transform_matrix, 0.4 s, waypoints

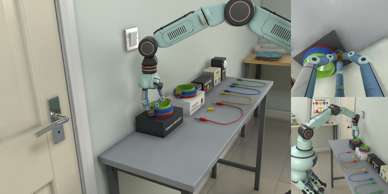R 438 456 118, 0 1 -100, 66 75 1, 16, tips 0 -15 144, 15 8 145, -13 9 145. Base. Camera -485 1140 566, 77 -55 -33, -60 -80 -5
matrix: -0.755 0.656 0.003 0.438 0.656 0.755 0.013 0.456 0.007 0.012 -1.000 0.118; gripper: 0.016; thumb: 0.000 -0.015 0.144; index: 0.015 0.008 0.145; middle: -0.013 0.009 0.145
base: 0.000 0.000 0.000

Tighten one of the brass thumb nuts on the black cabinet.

matrix: -0.610 0.793 -0.004 0.437 0.793 0.610 0.008 0.455 0.009 0.002 -1.000 0.106; gripper: 0.001; thumb: 0.000 -0.003 0.139; index: -0.005 -0.003 0.134; middle: 0.005 -0.003 0.134
